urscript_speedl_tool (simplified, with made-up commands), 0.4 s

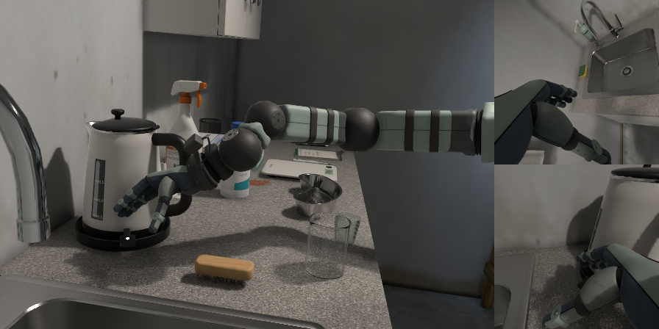R -161 285 687, -49 71 -51, -71 1 70, 81, tips 13 -10 103, 18 89 104, 3 90 105, -14 101 99. L 303 -53 455, 0 100 0, 82 0 57, 81, tips 13 10 103, 18 -89 104, 3 -89 105, -11 -90 102. Camera 378, 2 26 97, 100 -7 0

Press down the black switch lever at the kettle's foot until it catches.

right: speedl(in_tool([0.088, -0.114, -0.121, 0.00, 0.00, 0.00]), a=5)
right: rq_move(0)
right: set_thumb([0.000, 0.000, 0.000])
right: set_index([0.000, 0.000, 0.000])
right: set_middle([0.000, 0.000, 0.000])
right: set_ring([0.006, -0.015, 0.006])
left: speedl(in_tool([-0.007, 0.002, -0.001, 0.00, 0.00, 0.00]), a=5)
left: rq_move(0)
left: set_thumb([0.000, 0.000, 0.000])
left: set_index([0.000, 0.000, 0.000])
left: set_middle([0.000, 0.000, 0.000])
left: set_ring([0.000, 0.000, 0.000])
